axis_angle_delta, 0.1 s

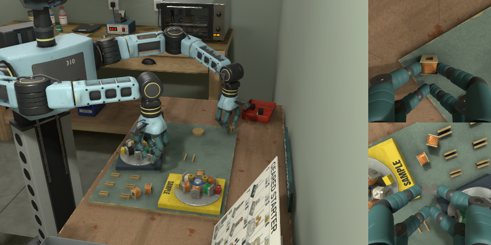R 524 40 120, 0 0 -100, -98 -18 0, 18, tips 19 -17 130, 19 17 130, -19 5 130, -19 -4 131. L 494 464 38, -5 0 -100, 0 -100 0, 16, tips 19 15 129, 19 -17 130, -19 -5 129, -19 5 130. Base. Camera 1252 -618 733, -60 66 -46, 74 67 -1

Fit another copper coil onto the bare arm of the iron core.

right position: 0.0 0.0 0.0; gripper: 0.3; thumb: 0.0 2.8 -1.4; index: 0.0 -4.3 -3.3; middle: 0.0 -3.8 -3.4; ring: 0.0 4.0 -3.7
left position: 0.0 -0.1 3.4; gripper: 0.1; thumb: 0.0 -2.9 -1.6; index: 0.0 4.3 -3.1; middle: 0.0 3.8 -3.4; ring: 0.0 -3.8 -3.4
base: 0.0 0.0 0.0
